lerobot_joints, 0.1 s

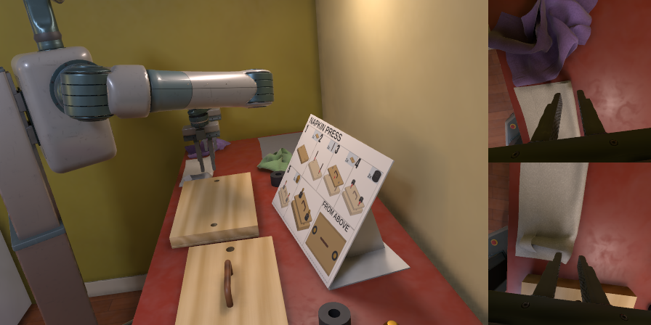R joints 80 5 -100 105 -103 82 -138, 464 86 53, 0 0 -100, 86 -51 0, 30. L joints 77 49 -92 104 78 -80 116, 583 284 54, 0 0 -100, 86 -51 0, 29. Torso joints 755. Base. Camera -78 -1125 565, 47 81 -36, 83 -54 -14
{"right_j1.pos": 80.0, "right_j2.pos": 5.3, "right_j3.pos": -100.5, "right_j4.pos": 104.6, "right_j5.pos": -103.0, "right_j6.pos": 81.7, "right_j7.pos": -138.1, "right_grip.pos": 24, "left_j1.pos": 76.8, "left_j2.pos": 48.7, "left_j3.pos": -92.3, "left_j4.pos": 104.1, "left_j5.pos": 78.0, "left_j6.pos": -80.4, "left_j7.pos": 115.7, "left_grip.pos": 23, "t1.pos": 754.6, "forward.pos": 0.0, "left.pos": 0.0, "turn_left.pos": 0.0}

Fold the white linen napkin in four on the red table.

{"right_j1.pos": 79.6, "right_j2.pos": 5.2, "right_j3.pos": -100.8, "right_j4.pos": 104.5, "right_j5.pos": -103.4, "right_j6.pos": 81.5, "right_j7.pos": -138.1, "right_grip.pos": 24, "left_j1.pos": 76.4, "left_j2.pos": 48.7, "left_j3.pos": -92.5, "left_j4.pos": 103.8, "left_j5.pos": 77.7, "left_j6.pos": -80.0, "left_j7.pos": 115.5, "left_grip.pos": 23, "t1.pos": 754.6, "forward.pos": 0.0, "left.pos": 0.0, "turn_left.pos": 0.0}
